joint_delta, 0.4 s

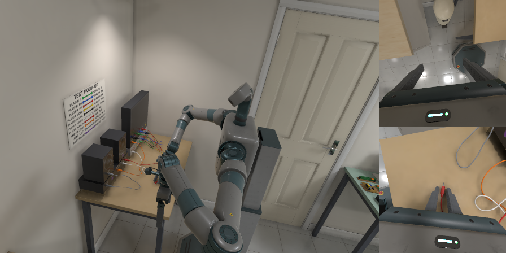R joints 70 44 -114 119 -144 37 36, 494 -92 817, 25 49 -84, 89 -46 0, 24. L joints 81 90 -67 142 -79 98 -127, 332 421 1115, 0 0 -100, 0 -100 0, 128. Torso joints 798. Base. Camera 209 1126 1918, 8 -88 -46, -98 -16 13

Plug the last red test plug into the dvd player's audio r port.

R500499501500501501500476 B500500500
